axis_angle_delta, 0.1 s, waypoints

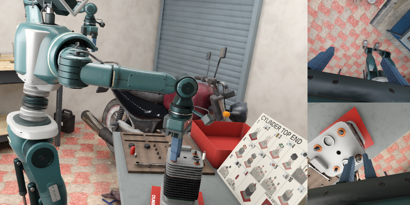R 198 -670 203, 0 0 -100, -81 -58 -1, 20. L 356 348 371, 0 0 -100, 0 -100 0, 110. Base. Camera -396 -1345 592, 57 78 -26, 82 -56 12

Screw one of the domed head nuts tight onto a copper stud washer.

right position: 0.0 0.0 0.0; rotation: 0.00 0.00 -1.00 26.0; gripper: 0.0
left position: 0.0 0.0 0.0
base: 0.0 0.0 0.0
